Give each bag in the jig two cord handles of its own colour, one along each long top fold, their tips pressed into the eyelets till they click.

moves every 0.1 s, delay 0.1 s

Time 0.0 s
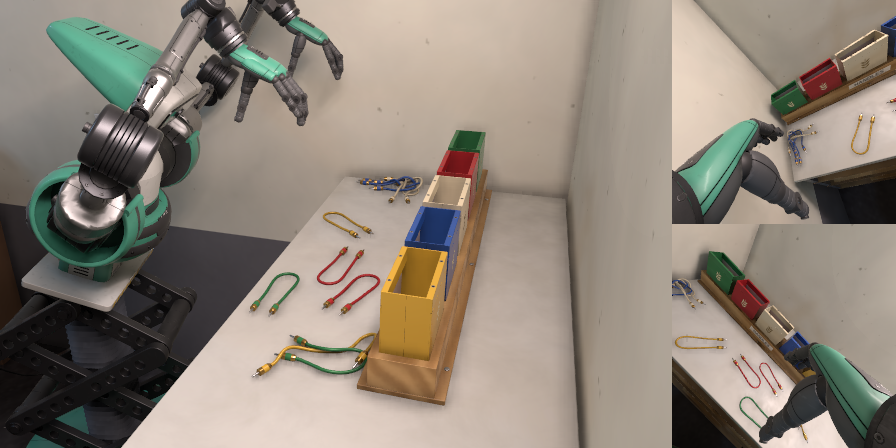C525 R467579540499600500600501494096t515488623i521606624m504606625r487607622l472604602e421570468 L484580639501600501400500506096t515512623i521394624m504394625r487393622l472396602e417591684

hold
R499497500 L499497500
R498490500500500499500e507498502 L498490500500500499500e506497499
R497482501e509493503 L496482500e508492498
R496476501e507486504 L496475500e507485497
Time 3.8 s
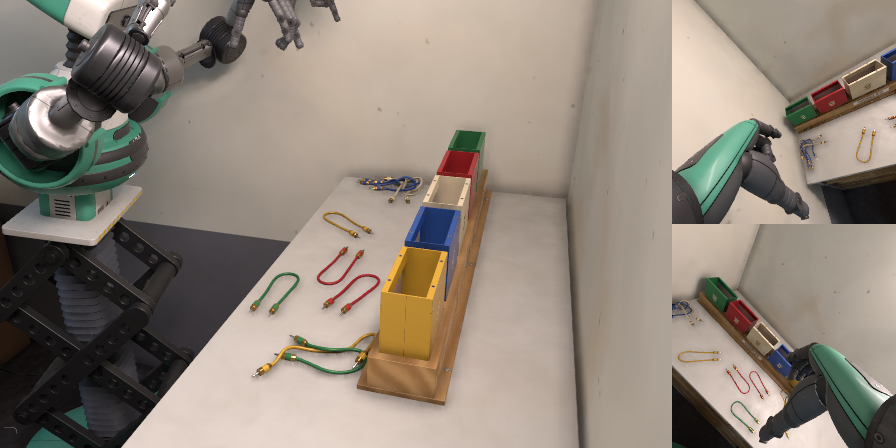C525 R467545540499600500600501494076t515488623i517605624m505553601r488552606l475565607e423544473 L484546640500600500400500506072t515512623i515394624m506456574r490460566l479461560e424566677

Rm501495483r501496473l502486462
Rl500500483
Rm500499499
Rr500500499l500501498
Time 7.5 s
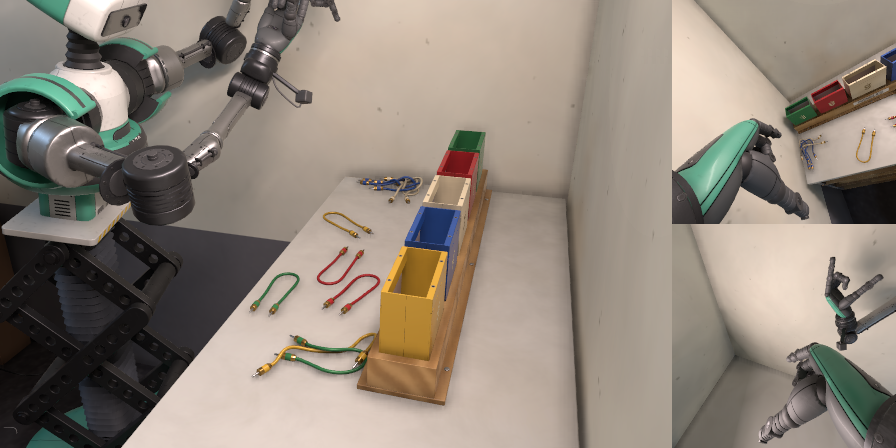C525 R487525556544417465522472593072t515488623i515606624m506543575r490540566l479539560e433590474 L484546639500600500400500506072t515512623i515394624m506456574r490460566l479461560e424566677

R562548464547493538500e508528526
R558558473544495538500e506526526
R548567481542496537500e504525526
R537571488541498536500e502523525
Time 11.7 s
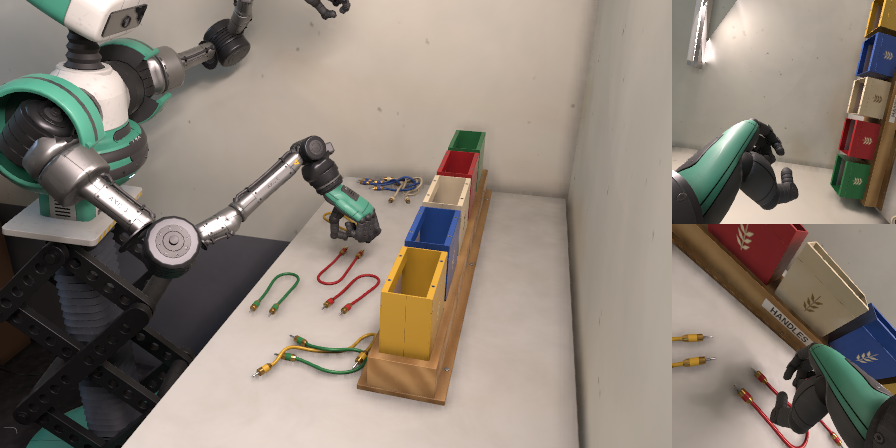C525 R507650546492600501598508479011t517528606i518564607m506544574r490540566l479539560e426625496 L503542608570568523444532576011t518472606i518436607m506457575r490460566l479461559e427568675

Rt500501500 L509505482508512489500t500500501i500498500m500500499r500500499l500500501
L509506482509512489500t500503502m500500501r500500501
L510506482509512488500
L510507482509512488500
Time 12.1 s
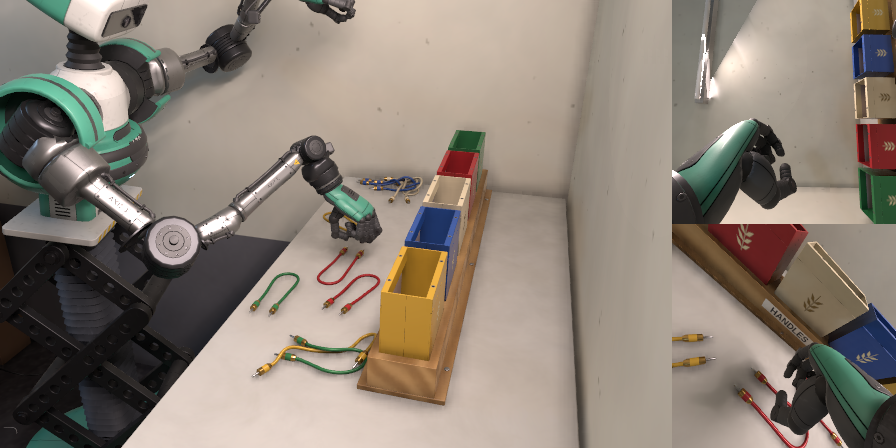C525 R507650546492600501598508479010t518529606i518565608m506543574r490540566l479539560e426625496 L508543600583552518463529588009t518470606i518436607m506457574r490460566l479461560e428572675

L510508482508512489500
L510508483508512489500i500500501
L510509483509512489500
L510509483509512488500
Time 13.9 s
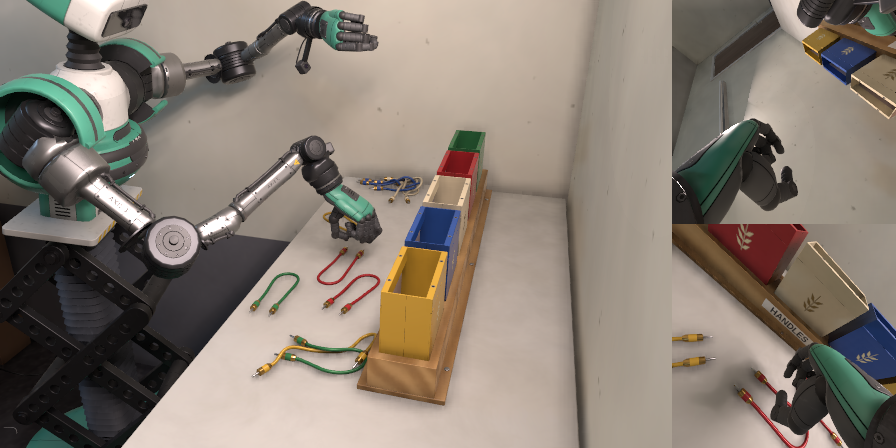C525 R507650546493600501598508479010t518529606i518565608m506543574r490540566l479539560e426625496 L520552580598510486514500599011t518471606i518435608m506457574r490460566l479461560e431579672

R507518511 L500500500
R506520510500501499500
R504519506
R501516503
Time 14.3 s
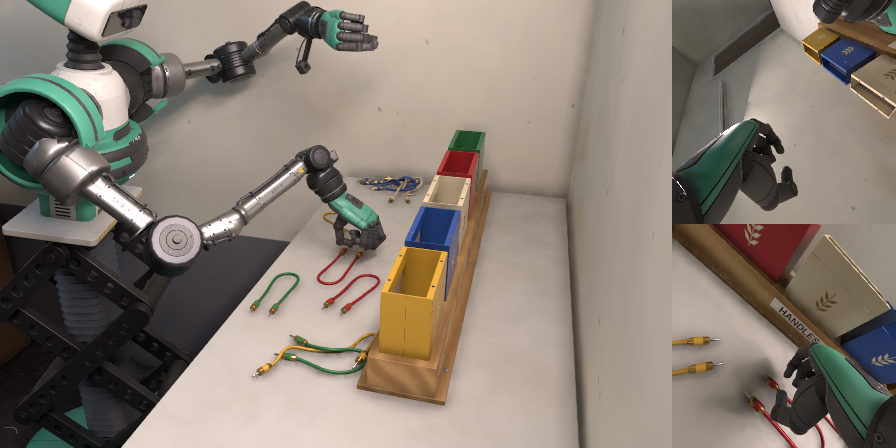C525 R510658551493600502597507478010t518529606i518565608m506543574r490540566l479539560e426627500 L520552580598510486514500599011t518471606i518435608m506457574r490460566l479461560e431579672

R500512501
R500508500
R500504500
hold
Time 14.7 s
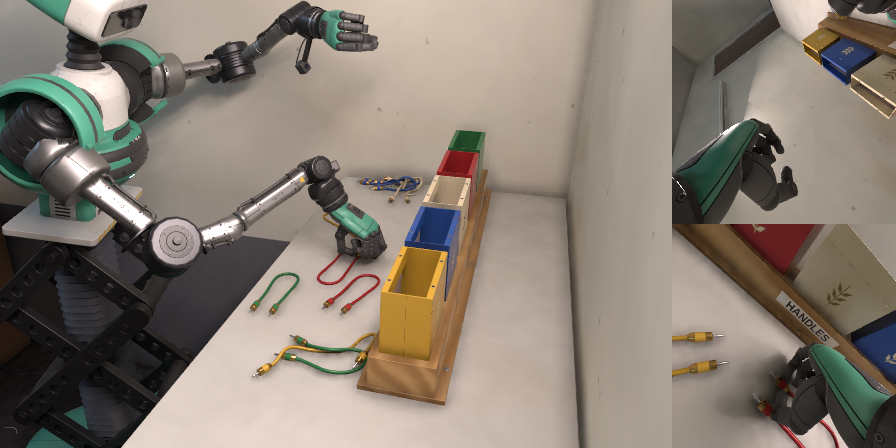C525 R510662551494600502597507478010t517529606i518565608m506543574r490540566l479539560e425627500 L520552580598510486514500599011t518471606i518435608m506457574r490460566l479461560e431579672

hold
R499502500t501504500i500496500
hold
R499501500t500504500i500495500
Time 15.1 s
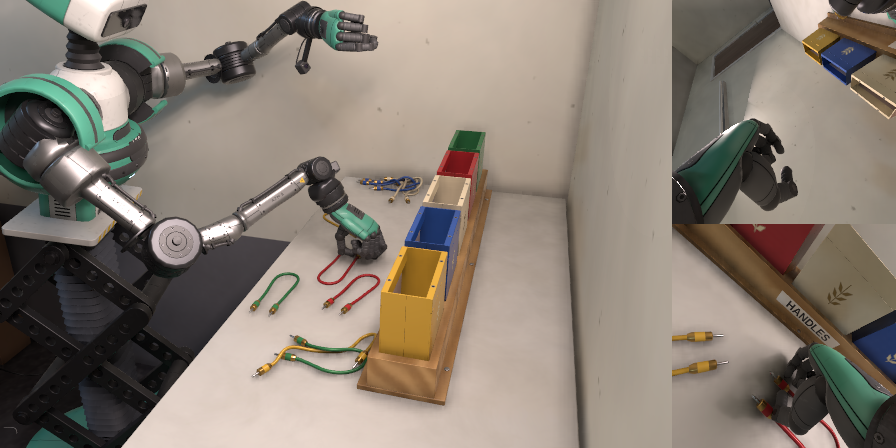C525 R510662551494600502597507478008t517530606i518563607m506543574r490540566l479539560e425628500 L520552580598510486514500599011t518471606i518435608m506457574r490460566l479461560e431579672

Rt500503500i500495500
hold
Rt501502500i501495500
Rt501499500i500499500
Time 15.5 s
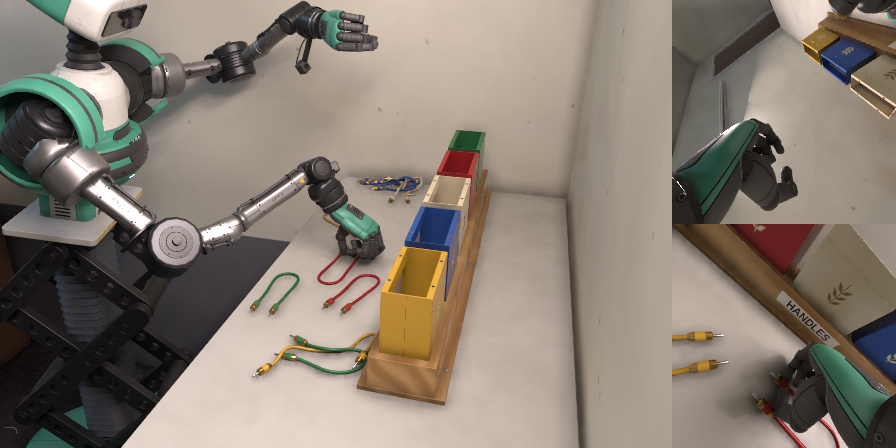C525 R510662551494600502597507478002t517534606i518559608m506543574r490540566l479539560e425628500 L520552580598510486514500599011t518471606i518435608m506457574r490460566l479461560e431579672

Rt501501498i501498498m500500498r500500498l500500498
Rt501504497i501496497m500500497r500500497l501500497
Rm500500497r500500497
Ri500496499m500500497r500500497l501501497
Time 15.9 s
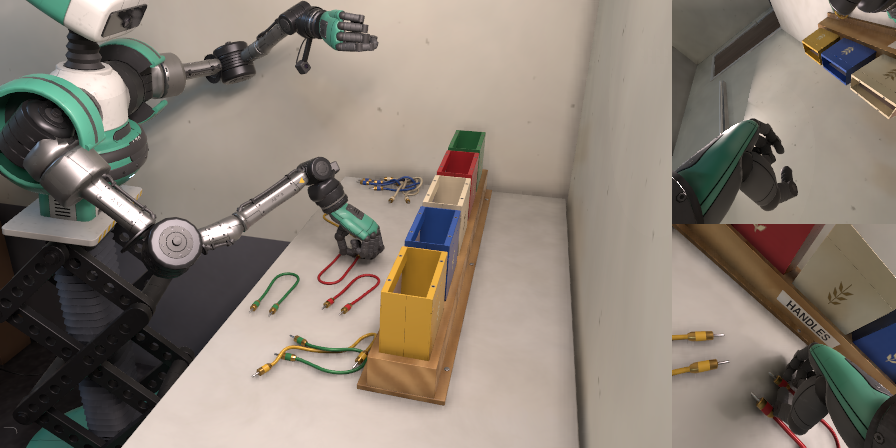C525 R510662551494600502597507478001t518534605i519557606m506543572r490540564l479539558e425628500 L520552580598510486514500599011t518471606i518435608m506457574r490460566l479461560e431579672

Ri500496499m500500497r500500497
R500501500t500504499m500500497r500500497l500500498
Ri501495499m500500497r500500497l500500498
Rt500505498i501495498m500500497l500500498
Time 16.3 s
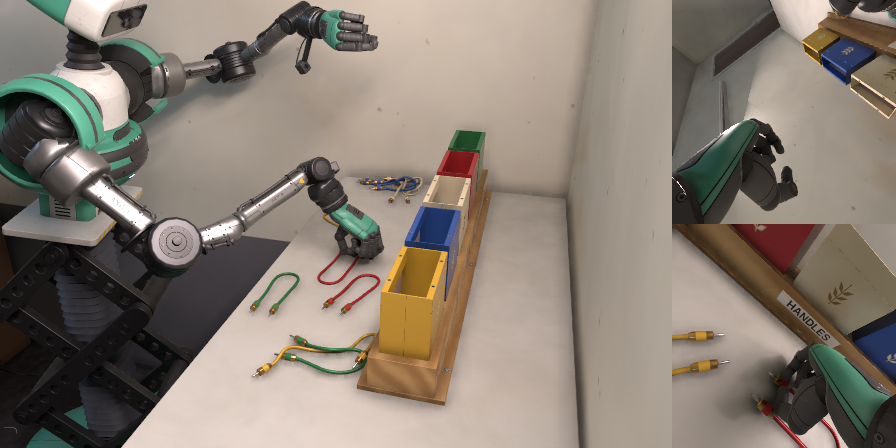C525 R510662551494600502597507478000t518535605i519557607m506543568r490540560l479540555e425628500 L520552580598510486514500599011t518471606i518435608m506457574r490460566l479461560e431579672

Rm500500497r500501497l500501498
Rm500500497l500501498
Ri501495498m500501498l500501498
hold
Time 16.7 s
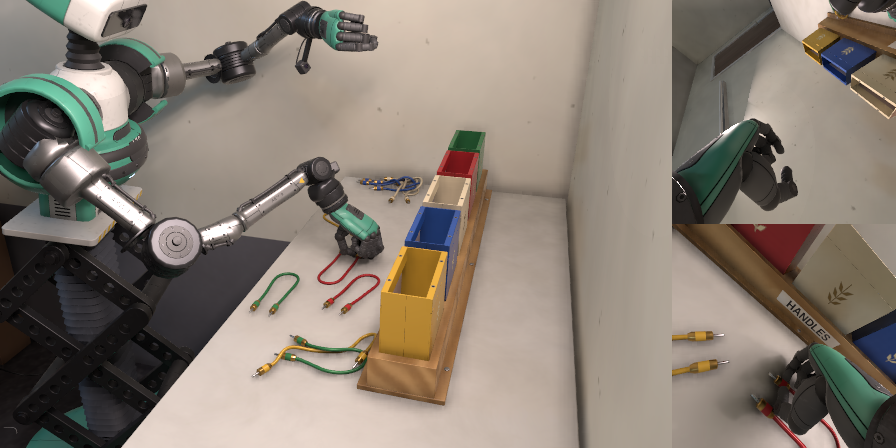C525 R510662551494600502597506478000t517535605i519556607m506543564r490541557l478541552e425628500 L520552580598510486514500599011t518471606i518435608m506457574r490460566l479461560e431579672

Rm500501499r499501499l500501499
hold
R500500499t501508497i501492497r500502499
R500496499t502512494i502488494
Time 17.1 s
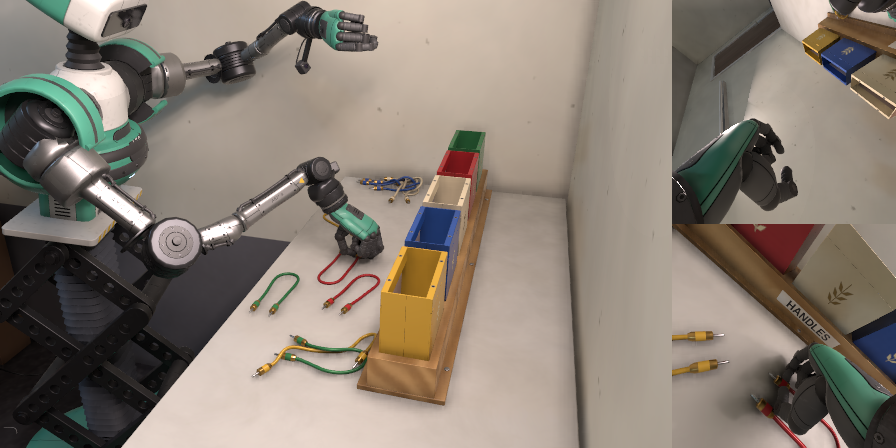C525 R510662551494600502597507478001t517535606i519556607m506545563r490542556l478542551e425628500 L520552580598510486514500599011t518471606i518435608m506457574r490460566l479461560e431579672

R500491500500499500500t502513494i502488493
R500483500499498499500t502514493i503487492
R499478500498496497500
R498476500496492495500
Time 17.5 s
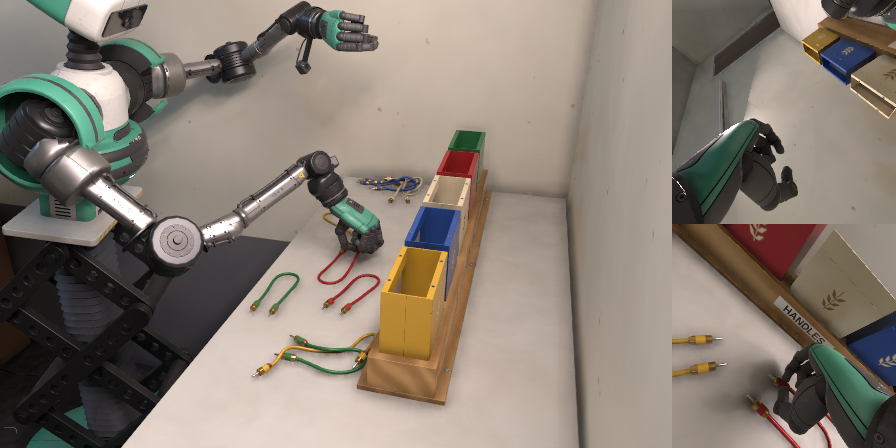C525 R510656551496600500598504481000t517535606i519556608m506545563r490543556l478542551e426626499 L520552580598510486514500599011t518471606i518435608m506457574r490460566l479461560e431579672

R498476500494489493500
R498475499492487491500
R497475499492486490500
R497476498492485490500
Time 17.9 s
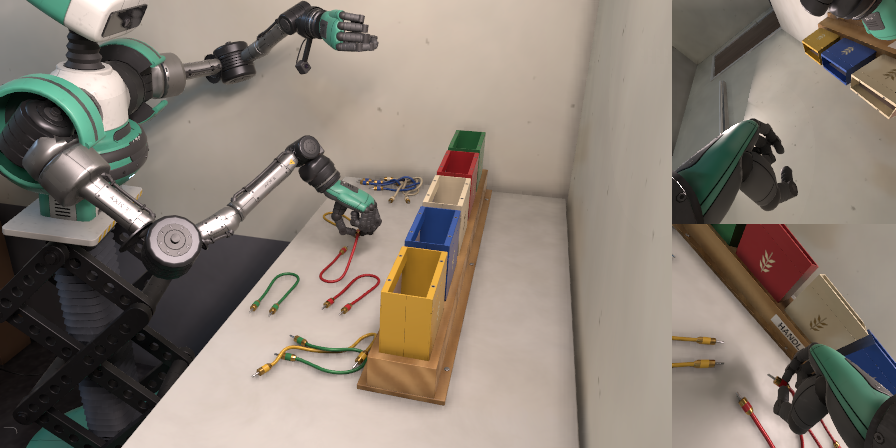C525 R510646550509599491600491499000t517535606i519556608m506545563r490543556l478542551e426625494 L520552580598510486514500599011t518471606i518435608m506457574r490460566l479461560e431579672

R497477498492485491500
R497476497492486491500
R497476497492486490500e498491481
R497476497492486490500e498490480
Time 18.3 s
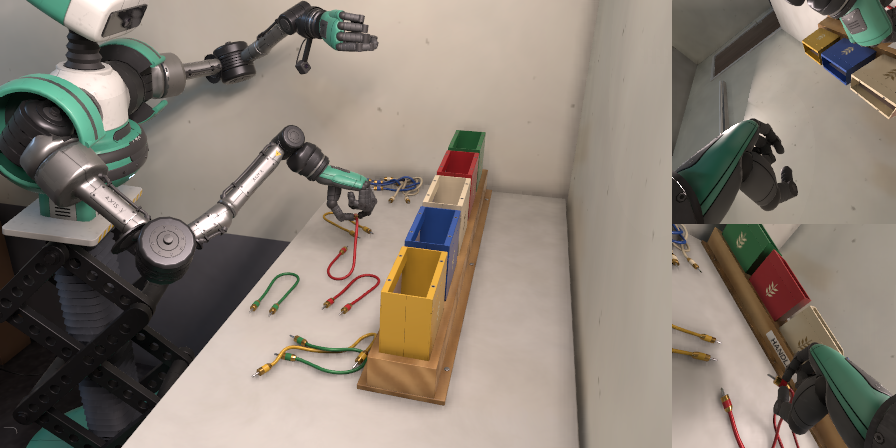C525 R509635549526595483595478522000t517535606i519556608m506545563r490543556l478542551e426622487 L520552580598510486514500599011t518471606i518435608m506457574r490460566l479461560e431579672

R497477497492486491500
R498477496493485491500
R498477496493485490500
R497477496492486490500
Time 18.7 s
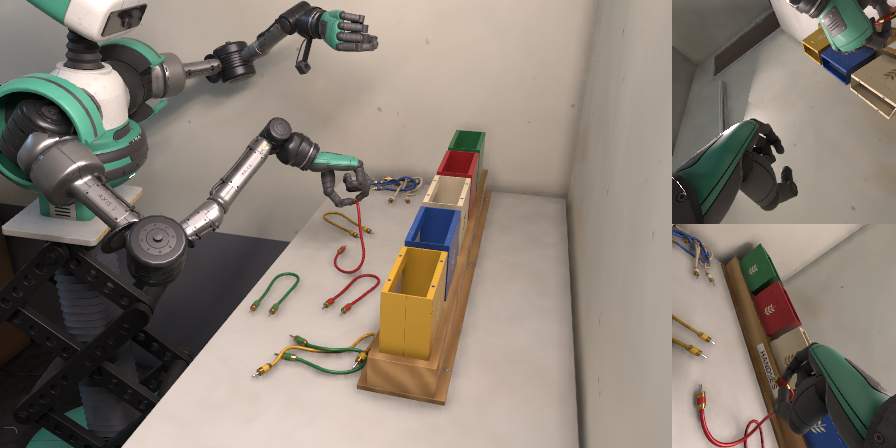C525 R509625547543588480584469544000t517535606i519556608m506545563r490543556l478542551e424618479 L520552580598510486514500599011t518471606i518435608m506457574r490460566l479461560e431579672

R497477496492486491500
R497477495492486491500
R498477495492485490500
R498477495492485490500
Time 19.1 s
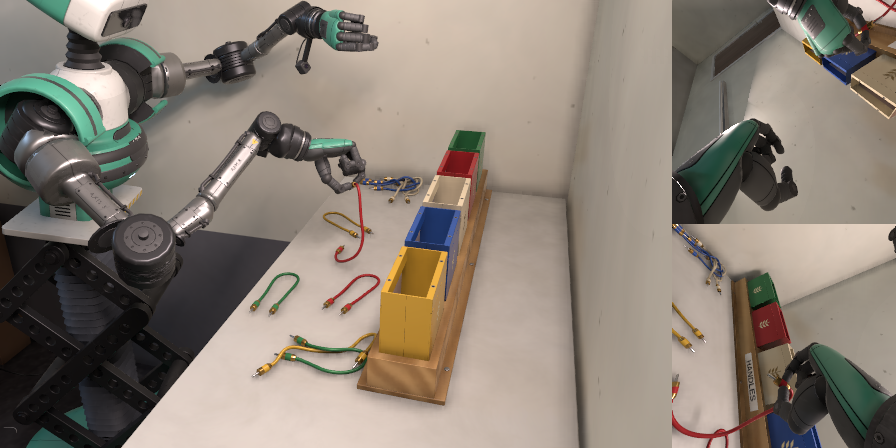C525 R509615545559578480568464564000t517535606i519556608m506545563r490543556l478542551e422614471 L520552580598510486514500599011t518471606i518435608m506457574r490460566l479461560e431579672

R497477495493486491500
R497477495493486491500
R498477495492485490500
R498478494492485490500
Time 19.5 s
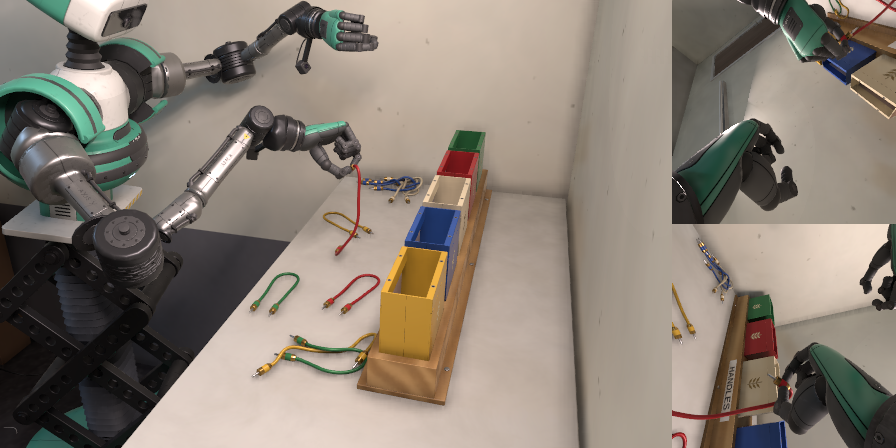C525 R508605543573566486548464580000t517535606i519556608m506545563r490543556l478542551e419608464 L520552580598510486514500599011t518471606i518435608m506457574r490460566l479461560e431579672

R498478494492486491500
R498478494492486491500
R498477494492485491500 L498503498500501500500
R498478494492485491500 L494512494500503500500
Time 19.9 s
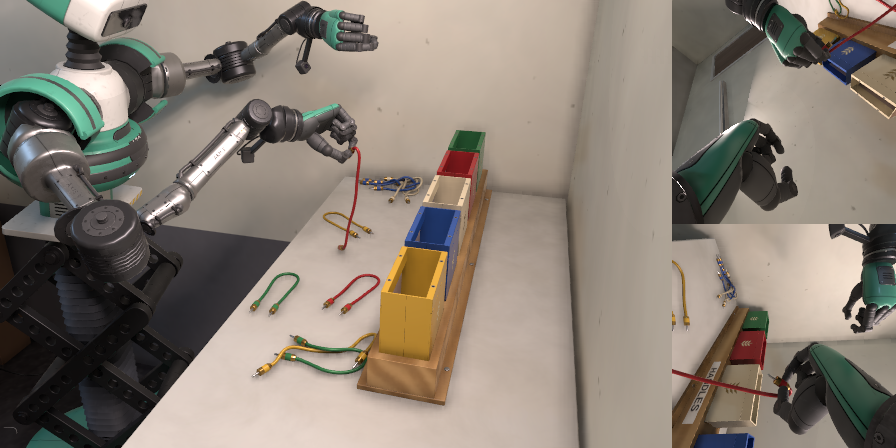C525 R508595541584554495525469592000t517535606i519556608m506545563r490543556l478542551e415601457 L520553580598510485515500599011t518471606i518435608m506457574r490460566l479461560e431579672

R499478494492485491500e491475485 L489523489500506500500
R499478494492485491500 L484535483500509500500
R499477494493485490500 L481542479500512500500
R498478494493485490500 L480546477500512501500
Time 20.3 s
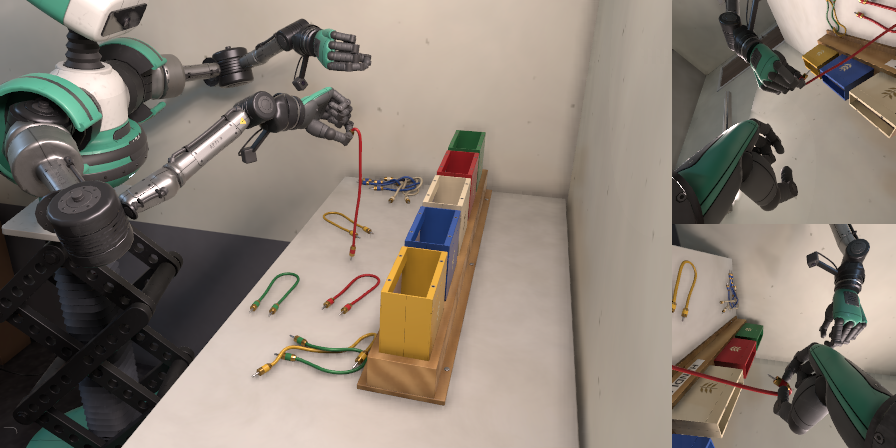C525 R508585539590542508501478598000t517535606i519556608m506545563r490543556l478542551e412592451 L514566573596510473527499596011t518471606i518435608m506457574r490460566l479461560e429585674

R499477494492486491500 L480546476500512501500
R499477494492486491500 L481546475500513500500
R499477495492485490500 L482546475500513500500
R499476495492485490500 L483546475500512500500
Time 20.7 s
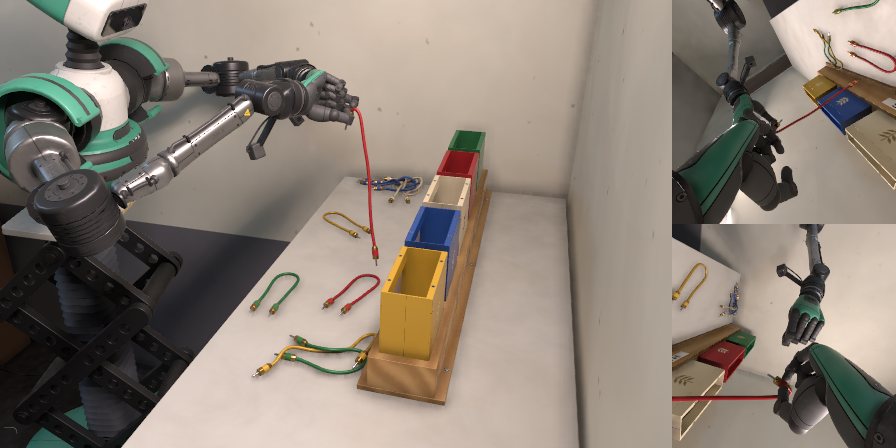C525 R507575537592531523479490597000t517535606i519556608m506545563r490543556l478542551e411588450 L506585562590511457544500590011t518471606i518435608m506457574r490460566l479461560e428592673

R499476496492485490500 L484545473500512500500
R500477496492485490500 L486545472500513500500
R500478496492486491500t502513494i503486491 L490541472500512500500e501539477
R500481497493488492500 L495533476500509500500e502530477
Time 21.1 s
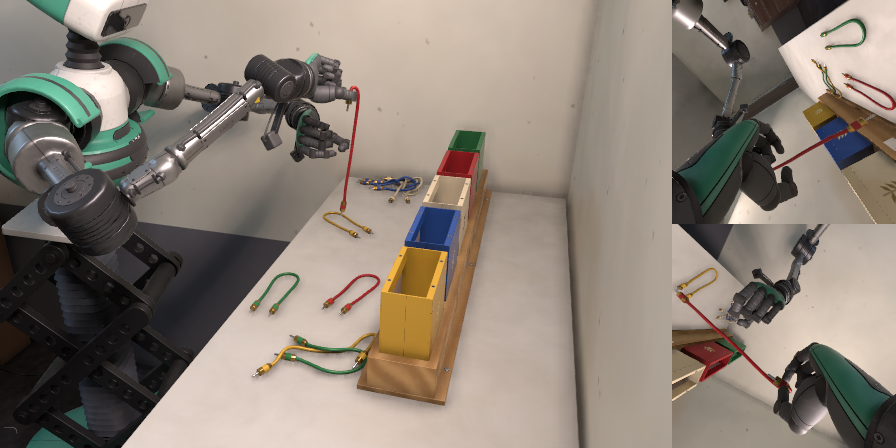C525 R507565536590521539459506591000t517535606i519556608m506545563r490543556l478542551e415589453 L500604550581511442559500581011t518471606i518435608m506457574r490460566l479461560e429608665

R500486498495491494500 L500522480500507500500e503521479
R500491499497494496500 L503513486500505500500e504513483
R500494499498497498500 L504505491500503499500
R500497500 L503501496
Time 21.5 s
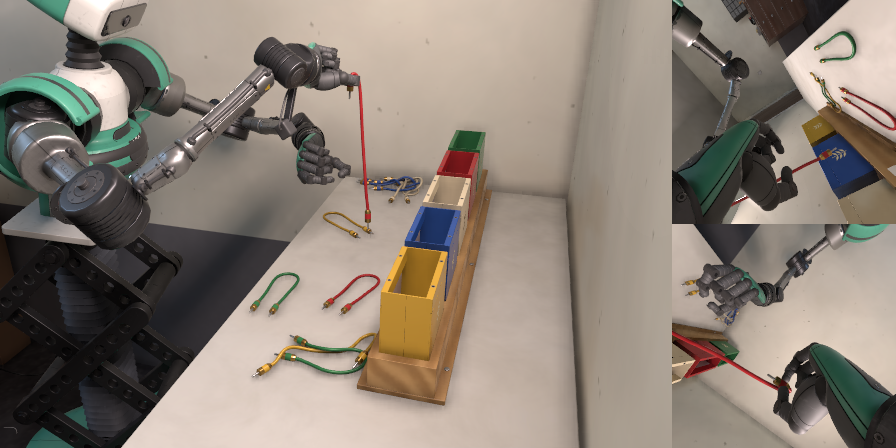C525 R507561535587518546451513586000t517535606i519556608m506545563r490543556l478542551e418588455 L501611543576511436565500576011t518471606i518435608m506457574r490460566l479461560e430615658

hold
hold
L499500500
hold
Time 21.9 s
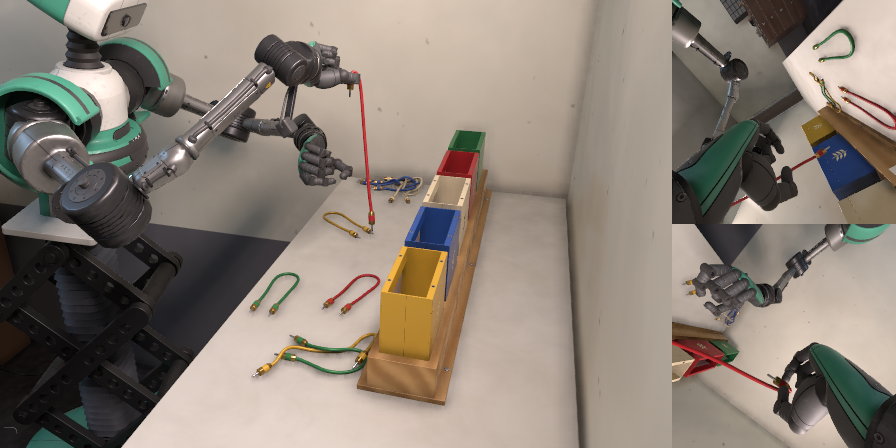C525 R507560536587518546451513586000t517535606i519556608m506545563r490543556l478542551e418588455 L501611543576510436565500576011t518471606i518435608m506457574r490460566l479461560e431615657

hold
hold
hold
hold
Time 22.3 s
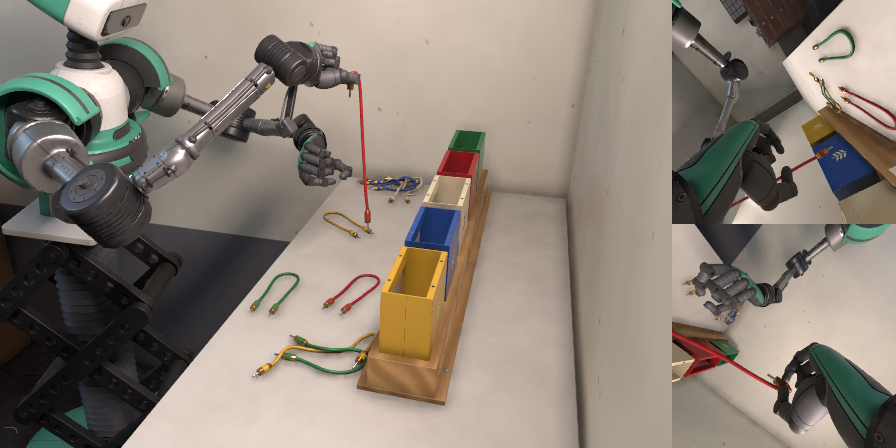C525 R507560536587518546451513586000t517535606i519556608m506545563r490543556l478542551e418588455 L501611542576510436565500576011t518471606i518435608m506457574r490460566l479461560e431615657

hold
hold
hold
hold
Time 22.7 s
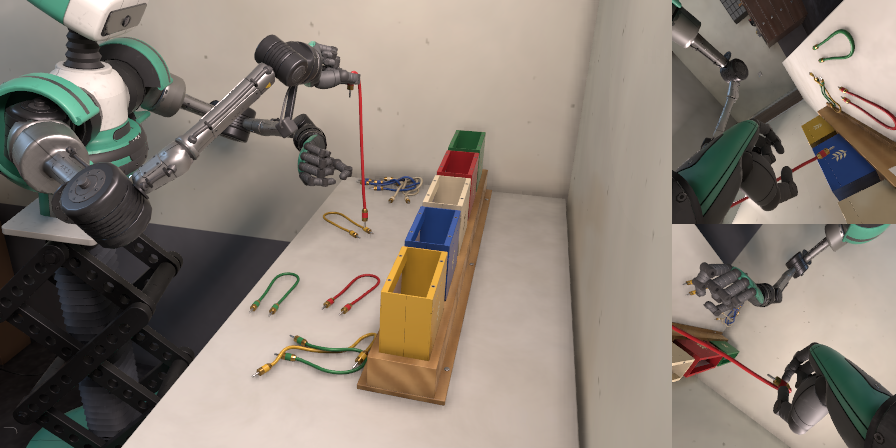C525 R507560536587518546451513586000t517535606i519556608m506545563r490543556l478542551e418588455 L501611542576511436565500576011t518471606i518435608m506457574r490460566l479461560e431615657

hold
hold
hold
hold
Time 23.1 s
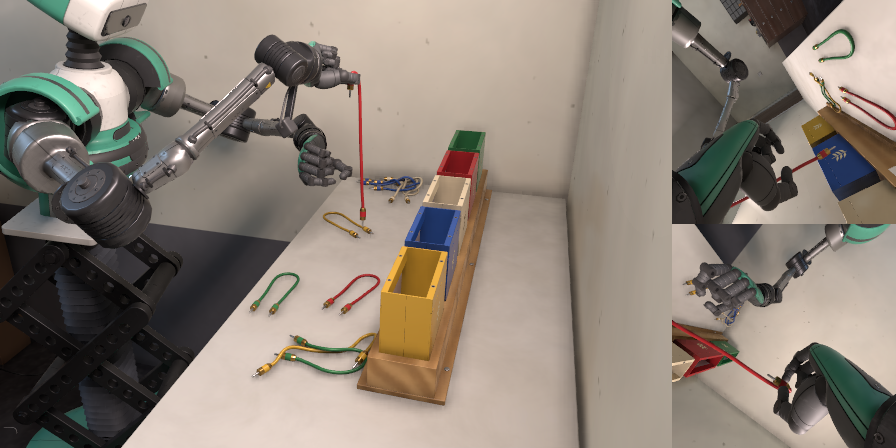C525 R507560536587518546451513586000t517535606i519556608m506545563r490543556l478542551e418588455 L501611542576511436565500576011t518471606i518435608m506457574r490460566l479461560e431615657

hold
hold
hold
hold
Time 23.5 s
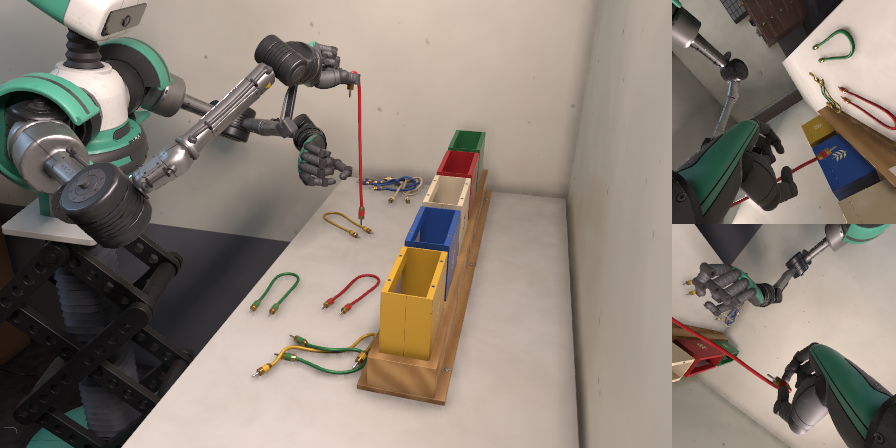C525 R507560536587518546451513586000t517535606i519556608m506545563r490543556l478542551e418588455 L501611542576511436565500576011t518471606i518435608m506457574r490460566l479461560e431615657

hold
hold
hold
hold
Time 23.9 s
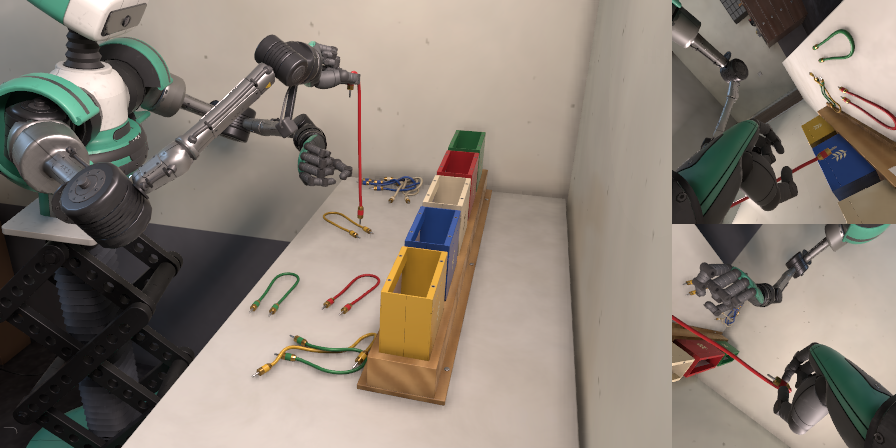C525 R507560536587518546451513586000t517535606i519556608m506545563r490543556l478542551e418588455 L501611542576511436565500576011t518471606i518435608m506457574r490460566l479461560e431615657

hold
hold
hold
hold
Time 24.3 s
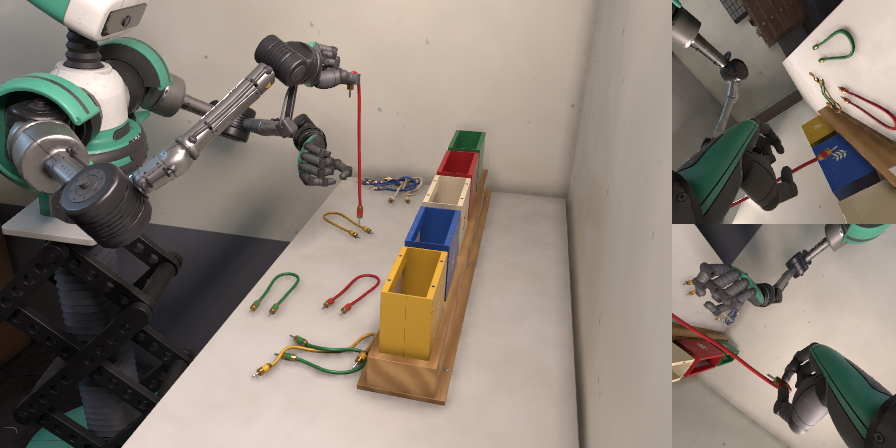C525 R507560536587518546451513586000t517535606i519556608m506545563r490543556l478542551e418588455 L501611542576511436565500576011t518471606i518435608m506457574r490460566l479461560e431615657

hold
hold
hold
hold
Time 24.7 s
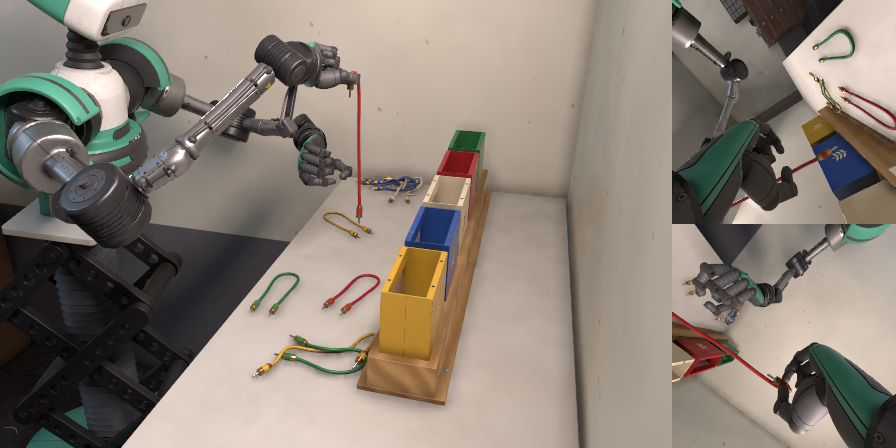C525 R507560536587518546451513586000t517535606i519556608m506545563r490543556l478542551e418588455 L501611542576511436565500576011t518471606i518435608m506457574r490460566l479461560e431615657

hold
L504507497498500500500
L509514493497500500500
L512518490496500500500
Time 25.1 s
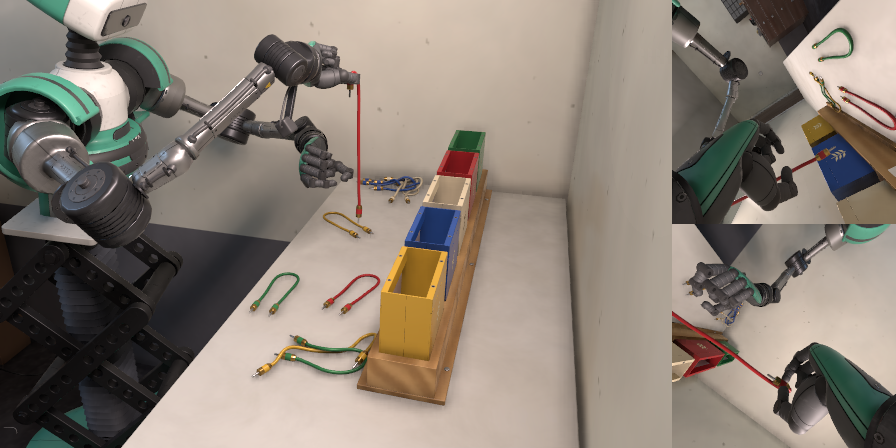C525 R507560536587518546451513586000t517535606i519556608m506545563r490543556l478542551e418588455 L503614541576509435565502576011t518471606i518435608m506457574r490460566l479461560e430618655

Rt502512495i503486490 L512517490496500500500
L512517490496500499500
R499499500 L512516489497499499500
L511514490
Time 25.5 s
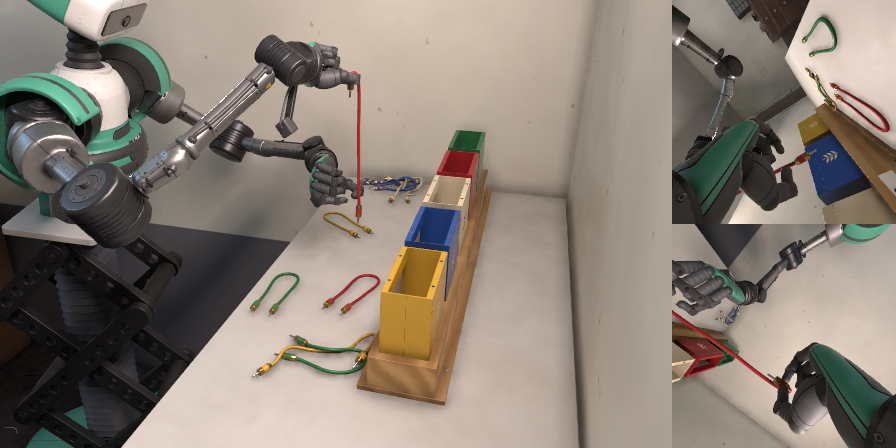C525 R507560536587518546451513586000t518535606i519556608m506545563r490543556l478542551e418588455 L508621537576505435565505576011t518471606i518435608m506457574r490460566l479461560e429625645

L510510491
L507506493500500500500
L505503495
hold
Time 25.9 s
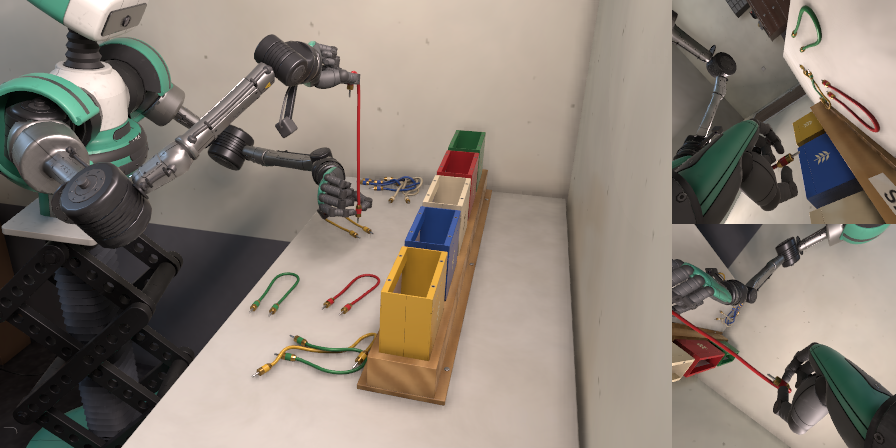C525 R507560535587518546451513586000t518535606i519556608m506545563r490543556l478542551e418588455 L512624534576505435565506576011t518471606i518435608m506457574r490460566l479461560e430627640

hold
hold
hold
hold
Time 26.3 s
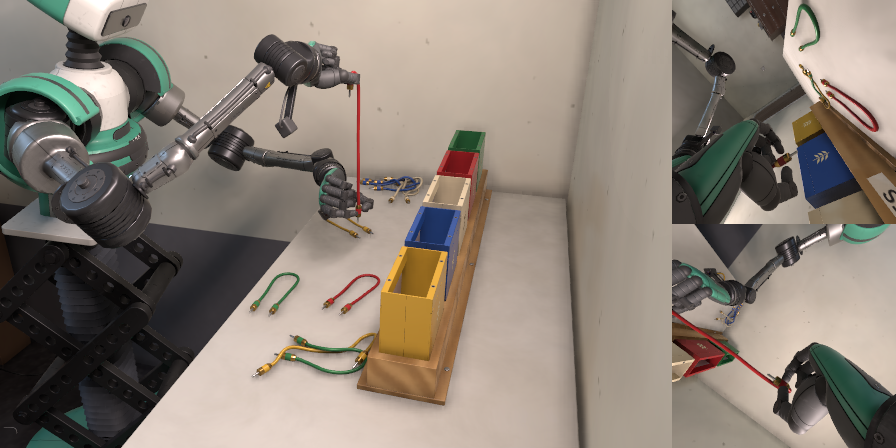C525 R507560536587518546451513586000t518535606i519556608m506545563r490543556l478542551e418588455 L512624534576505435565506576011t518471606i518435608m506457574r490460566l479461560e430627640

hold
hold
hold
hold
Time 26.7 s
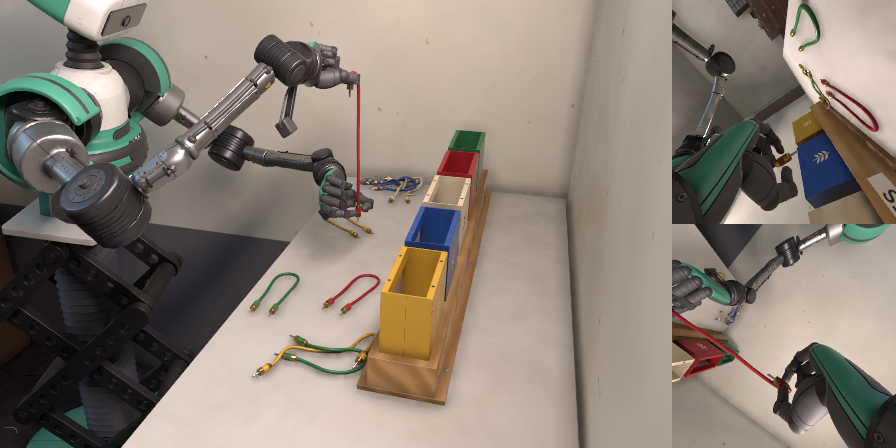C525 R507560535587518546451513586000t518535606i519556608m506545563r490543556l478542551e418588455 L512624534576505435565505576011t518471606i518435608m506457574r490460566l479461560e430627640

L499499501t500495500i500505500
L498499502e500498505
L498499502i501505500
Lt500498500i501505500
L499500501i501505500
